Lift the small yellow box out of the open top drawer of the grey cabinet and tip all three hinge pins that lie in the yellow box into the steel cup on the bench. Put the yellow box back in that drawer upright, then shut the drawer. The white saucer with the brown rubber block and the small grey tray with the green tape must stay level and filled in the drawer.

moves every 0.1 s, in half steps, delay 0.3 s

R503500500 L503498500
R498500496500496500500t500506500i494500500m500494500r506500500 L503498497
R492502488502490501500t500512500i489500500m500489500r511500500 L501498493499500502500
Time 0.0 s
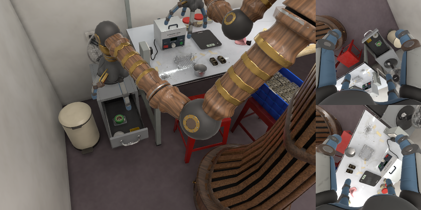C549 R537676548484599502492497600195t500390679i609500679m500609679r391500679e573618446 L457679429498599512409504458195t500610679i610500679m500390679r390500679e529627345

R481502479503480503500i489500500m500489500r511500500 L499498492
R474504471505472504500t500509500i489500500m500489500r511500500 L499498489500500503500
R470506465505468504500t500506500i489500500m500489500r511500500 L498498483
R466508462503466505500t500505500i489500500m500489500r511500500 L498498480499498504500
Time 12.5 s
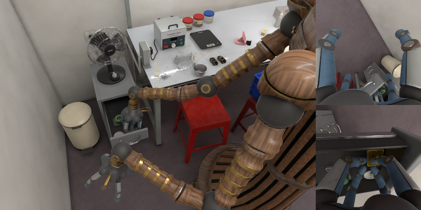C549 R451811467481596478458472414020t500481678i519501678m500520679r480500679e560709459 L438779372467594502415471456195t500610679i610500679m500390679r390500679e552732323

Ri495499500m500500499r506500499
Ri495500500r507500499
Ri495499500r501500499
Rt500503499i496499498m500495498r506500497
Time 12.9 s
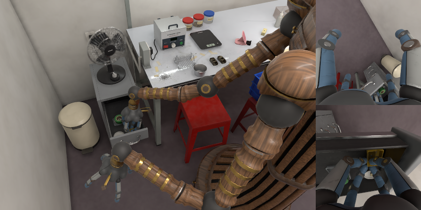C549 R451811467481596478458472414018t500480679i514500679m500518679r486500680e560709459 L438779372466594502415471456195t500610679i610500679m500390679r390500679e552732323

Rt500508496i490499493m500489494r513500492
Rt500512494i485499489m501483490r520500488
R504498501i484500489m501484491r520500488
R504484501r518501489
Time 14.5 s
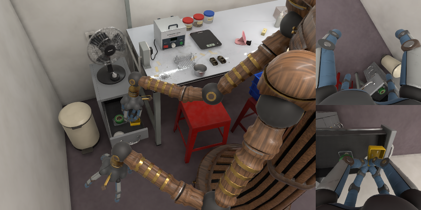C549 R454785470481596478458472413007t500486676i512500678m499513676r490499678e566713449 L438779372467594502415471456195t500610679i610500679m500390679r390500679e552732323

hold
Rt501505497i482501489
Rt501505497
R503496503t501505497
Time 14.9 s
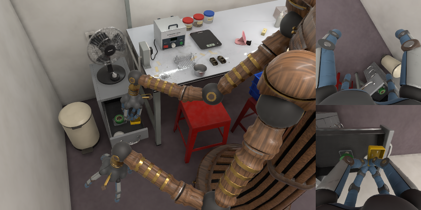C549 R454784470481596478458472413007t500486676i512500678m500513676r490499678e565713449 L437779372467594502415471456195t500610679i610500679m500390679r390500679e552732323

Rt501505497r515502490
Rt501505497
R503498500t501504497
Rt501504498r515501491
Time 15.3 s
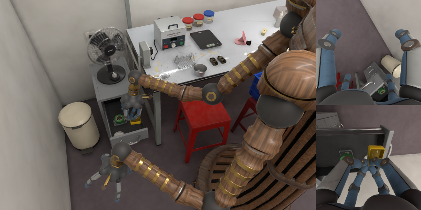C549 R454784470481596478458472413007t500486676i512500678m500513676r490499678e565713449 L438779372467594502415471456195t500610679i610500679m500390679r390500679e552732323

hold
R503494500t501504498i481502488 L503494500
R503484500t501505497m504490494e496482499 L503484500e498484499
R502470501t501504497r514501491e496464502 L503470500e498468499
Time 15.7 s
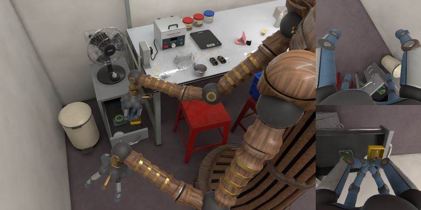C549 R454784470481596478458472413007t500486676i512500678m500513676r490499678e566713449 L438779372467594502415471456195t500610679i610500679m500390679r390500679e552732323

R502456501t501504497e495454503 L502456501e497456497
R503448503t501504498e496454502 L503446503e494454498
R503448500t501504498e496454502 L502448501e494456498
R502452501t502504498i480502488r514501492e496454502 L503452500e496456499
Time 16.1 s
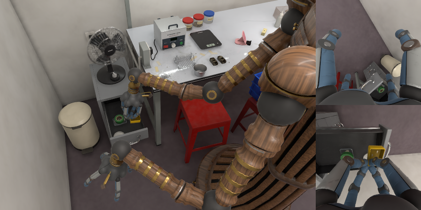C549 R454778470481596478458472414007t500486676i512500678m500513676r490499678e566707449 L438773372466594502415471456195t500610679i610500679m500390679r390500679e552727323

R502458501t502504498e495454503 L503456500e497458497
R502460501t502504498i480502487e495456503 L502460501e498458499
R503458500t502504498m505490494e496456502 L502458501e497458500
R503456500t502502499i482502489m505492496r511501494e496456502 L503456500e498458499
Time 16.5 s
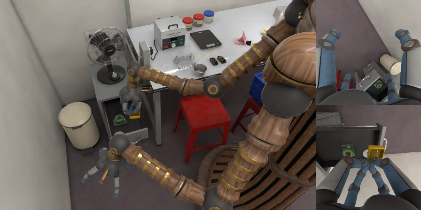C549 R454768470481596478458472413008t500486676i512500678m500513676r490499678e565698449 L438763372466594502415471456195t500610679i610500679m500390679r390500679e552717323

R503458500t501501500i485502491m505495497r508501495e495456503 L503458500e497458497
R503460503t501501500e495456503 L502460501e498458499
R502466501t501501499e496456505 L502466501e499460502
R502476501t501501499e496462505 L504476501e502466501
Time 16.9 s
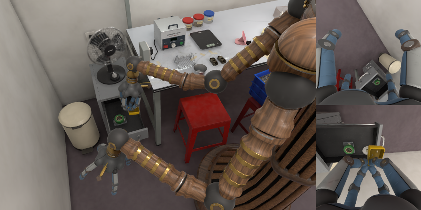C549 R454759470481596478458472413008t500485676i512500678m500513677r490499678e566689449 L438754372466594502415471456195t500610679i610500679m500390679r390500679e552709323

Rt501501499
Rt501501500
Rt501501500 L502498501
Rt501501500
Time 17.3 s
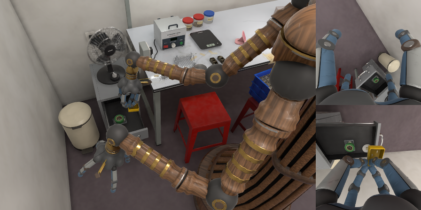C549 R454754470481596478458472414009t500485676i512500678m500513676r490499678e565682449 L438749372466594502415471456195t500610679i610500679m500390679r390500679e553702323

Rt501501499
R509494502t501501499
R519484508503502503500t501501499
R532472518507504504500t501501500
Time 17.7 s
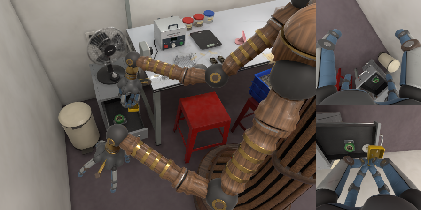C549 R454754470481596478458472413009t500485677i512500678m500513676r490499678e565683449 L438749372467594502415471456195t500610679i610500679m500390679r390500679e552702323

R548458527511504506500t501502499
R560450534515504507500t501503499i482502489m505492496r511502494
R571444540515504507500t501504498i480502488m505490495r513502493
R574442542515506507500t502505497i479502486m505489494r514502492e558538496
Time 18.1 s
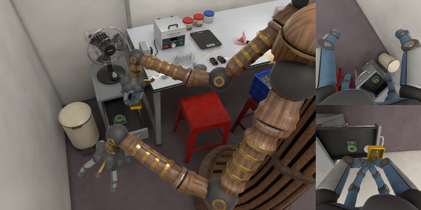C549 R460749474478596483457475413009t500485676i512500678m500513676r490499678e573689447 L438749372467594502415471456195t500610679i610500679m500390679r390500679e552702323

R576446547516506506500t502504498e557536500
R577452551516506506500t502504498r513501492e556534510
R579458555515504504500t502504498e556534520
R581464559513504503500t502504498e557532526
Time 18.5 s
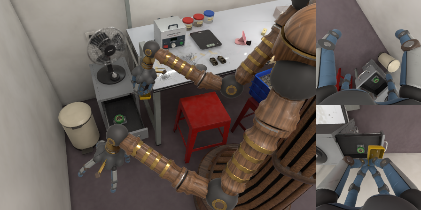C549 R475736483472596496455483412007t500486676i512500678m500513677r490500678e587698446 L438749372467594502415471456195t500610679i610500679m500390679r390500679e552702323

R581472562516506503500t502504497e557530528
R580476563517508501500t502504498e557528531
R580480563517506501500t502504498e557526534
R582482564518506500500t502504498r512501493
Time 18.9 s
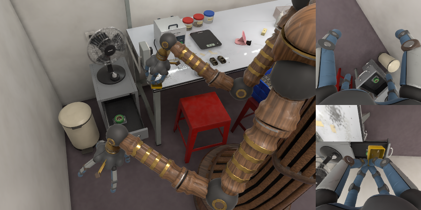C549 R492728496468594509452491413007t500486676i512500678m500513677r490500678e602706451 L438749372467594502415471456195t500610679i610500679m500390679r390500679e552702323

R580484566518508500500t502504498
R579486568517508501500t502504498
R579490568516506500500t502504498
R579492568516506500500t502503498i481502488m505491495r510501494
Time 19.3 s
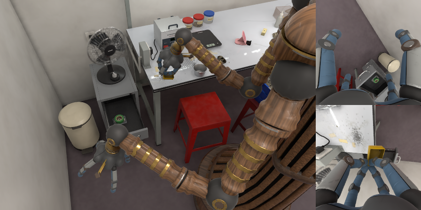C549 R510724510467592523447503415007t500486676i512500678m500513677r490500678e616712461 L438749372467594502415471456195t500610679i610500679m500390679r390500679e552702323

R579492568516506500500t502503499r511501494
R579492568516506500500t501501500i485502491m504494497r508501496
R579492568516506500500t501501500
R580492566516506500500t501501499e587492564
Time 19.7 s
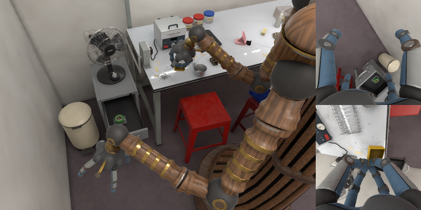C549 R527722525468588535443512418008t500486676i512500678m500513677r490500678e634715473 L438749372467594502415471456195t500610679i610500679m500390679r390500679e552702323

R580492566514506501500t501501498r508501495e589486565
R576492565514506501500t501501499e585482554
R568494559513504500500t501501499e575482541
R556494546510504500500t501502500e561482529
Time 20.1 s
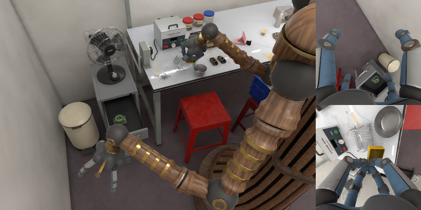C549 R544720540470583547440522423008t500485676i512500678m500513677r490500678e654713487 L438749372467594502415471456195t500610679i610500679m500390679r390500679e552702323

R539496532507504501500t501502499
R523498519506502499500t501502499
R512498510t501501499
R508498506t501501499
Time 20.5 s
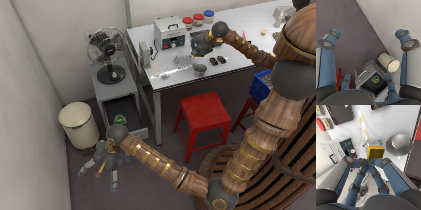C549 R556719550471579554437527427008t500485677i512500678m500513677r490500678e668710495 L438749372466594502415471456195t500610679i610500679m500390679r390500679e552702323

Rt501501499
Rt501502499
Rt501502500
Rt501502500
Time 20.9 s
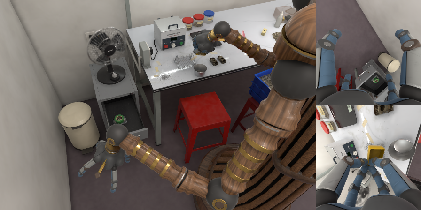C549 R557719552471578555437528427009t500485676i512500678m500513677r490500678e670709495 L438749372467594502415471456195t500610679i610500679m500390679r390500679e552702323

R503502497503500500500t501501499
R501508493508500499500t501501499
R500516487515500497500t501501499
R501526480524502496500t501502499
R500534474531502497500t501502499
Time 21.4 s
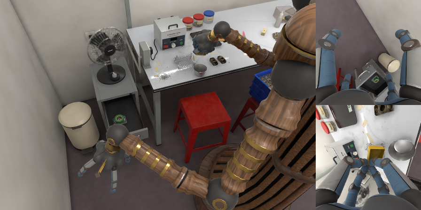C549 R557719552471577557437530428008t500485676i512500678m500513677r490500678e671708496 L438749372467594502415471456195t500610679i610500679m500390679r390500679e552702323

R500540472534500497500t501502499
R498540470537498496500t501501499
R500538472538500495500t501501499
R500532474537500496500t501501499
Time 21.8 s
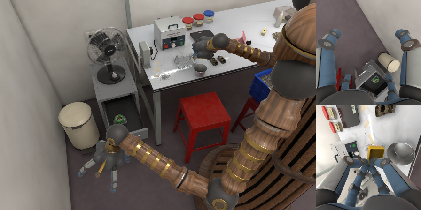C549 R557725548474566571438545436008t500485676i512500678m500513677r490500678e677706500 L438749372467594502415471456195t500610679i610500679m500390679r390500679e552702323

R501522477537500499500t501502499e487500513
R502514481537500502500t501502499
R503508484537500502500t501502499r507501496
R503504484537500502500t501501500
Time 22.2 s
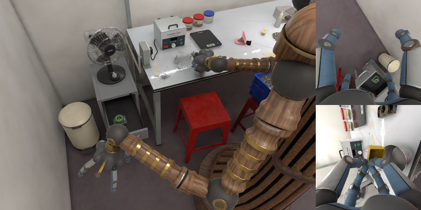C549 R557732542475544586440563451009t500485676i512500678m500513677r490500678e676705503 L438749372467594502415471456195t500610679i610500679m500390679r390500679e552702323

R503502484539500503500t501501500m505494496
R503502487536500504500t501501500i484502490
R503502490532500503500t501502499
R502500491529500503500t501502499
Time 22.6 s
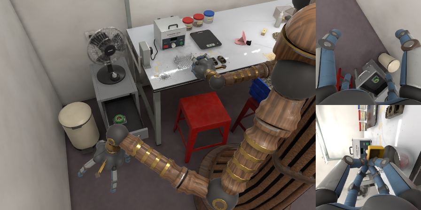C549 R557733539475517595438573471009t500485676i512500678m500513677r489500678e672706503 L438749372466594502415471456195t500610679i610500679m500390679r390500679e552702323

R502496491527500502500t501502499i485502491e477506499
R504494493524500502500t501501499
R502496494523500501500t501501499
R502496494523500501500t501501500
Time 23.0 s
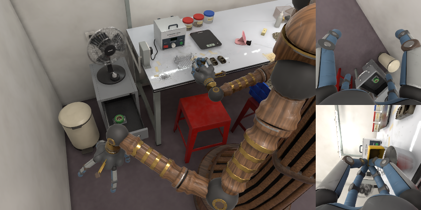C549 R557732536474493596437577489009t500485676i512500678m500514676r490500678e668707503 L438749372467594502415471456195t500610679i610500679m500390679r390500679e552702323

R502496494523500503500t501502500
R502494494523500503500t501502500
R502494494524500502500t501502499
R502496494522500502500t501501499
